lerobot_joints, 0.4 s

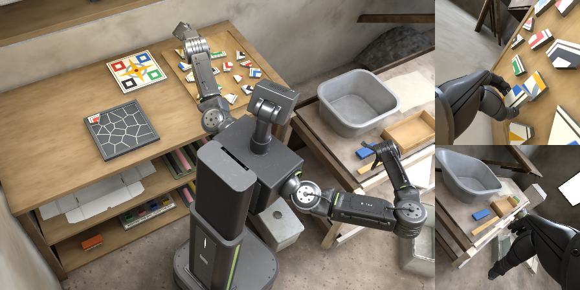R joints 117 66 -120 118 65 -58 60, 519 -273 114, 0 0 -100, 100 0 0, 81, tips 13 -10 103, 18 89 104, 3 90 105, -11 90 102, -24 88 86. L joints -49 123 -32 51 43 41 75, 438 723 70, 4 26 -96, -99 15 0, 30, tips 13 -17 104, 20 -59 105, 6 -60 105, -8 -35 47, -18 -35 42. Torso joints 641. Base. Camera -675 -463 1492, 45 39 -80, 72 -69 6
{"right_j1.pos": 116.6, "right_j2.pos": 65.8, "right_j3.pos": -119.6, "right_j4.pos": 117.7, "right_j5.pos": 65.2, "right_j6.pos": -58.5, "right_j7.pos": 60.1, "right_grip.pos": 100, "right_thumb_x.pos": 12.6, "right_thumb_y.pos": -10.4, "right_thumb_z.pos": 103.3, "right_index_x.pos": 17.7, "right_index_y.pos": 89.0, "right_index_z.pos": 104.3, "right_middle_x.pos": 3.3, "right_middle_y.pos": 89.6, "right_middle_z.pos": 105.3, "right_ring_x.pos": -10.5, "right_ring_y.pos": 89.9, "right_ring_z.pos": 102.2, "right_little_x.pos": -23.7, "right_little_y.pos": 87.9, "right_little_z.pos": 85.7, "left_j1.pos": -49.3, "left_j2.pos": 123.3, "left_j3.pos": -31.6, "left_j4.pos": 51.5, "left_j5.pos": 42.6, "left_j6.pos": 41.4, "left_j7.pos": 75.1, "left_grip.pos": 37, "left_thumb_x.pos": 12.9, "left_thumb_y.pos": -16.8, "left_thumb_z.pos": 104.5, "left_index_x.pos": 19.8, "left_index_y.pos": -58.7, "left_index_z.pos": 105.3, "left_middle_x.pos": 5.8, "left_middle_y.pos": -60.3, "left_middle_z.pos": 105.3, "left_ring_x.pos": -8.5, "left_ring_y.pos": -35.1, "left_ring_z.pos": 46.9, "left_little_x.pos": -18.4, "left_little_y.pos": -35.4, "left_little_z.pos": 42.4, "t1.pos": 641.0, "forward.pos": 0.0, "left.pos": 0.0, "turn_left.pos": 0.0}

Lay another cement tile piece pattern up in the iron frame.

{"right_j1.pos": 116.7, "right_j2.pos": 66.0, "right_j3.pos": -119.6, "right_j4.pos": 117.9, "right_j5.pos": 65.1, "right_j6.pos": -58.5, "right_j7.pos": 60.1, "right_grip.pos": 100, "right_thumb_x.pos": 12.5, "right_thumb_y.pos": -10.3, "right_thumb_z.pos": 103.3, "right_index_x.pos": 17.8, "right_index_y.pos": 89.0, "right_index_z.pos": 104.3, "right_middle_x.pos": 3.3, "right_middle_y.pos": 89.6, "right_middle_z.pos": 105.3, "right_ring_x.pos": -10.6, "right_ring_y.pos": 89.9, "right_ring_z.pos": 102.2, "right_little_x.pos": -23.7, "right_little_y.pos": 87.8, "right_little_z.pos": 85.8, "left_j1.pos": -48.8, "left_j2.pos": 123.4, "left_j3.pos": -31.9, "left_j4.pos": 52.0, "left_j5.pos": 42.6, "left_j6.pos": 41.2, "left_j7.pos": 75.0, "left_grip.pos": 19, "left_thumb_x.pos": 13.7, "left_thumb_y.pos": -32.0, "left_thumb_z.pos": 101.4, "left_index_x.pos": 18.9, "left_index_y.pos": -51.0, "left_index_z.pos": 103.4, "left_middle_x.pos": 5.5, "left_middle_y.pos": -52.5, "left_middle_z.pos": 103.1, "left_ring_x.pos": -8.8, "left_ring_y.pos": -34.4, "left_ring_z.pos": 47.7, "left_little_x.pos": -18.1, "left_little_y.pos": -35.5, "left_little_z.pos": 42.2, "t1.pos": 641.0, "forward.pos": -3.0, "left.pos": -15.3, "turn_left.pos": 1.5}
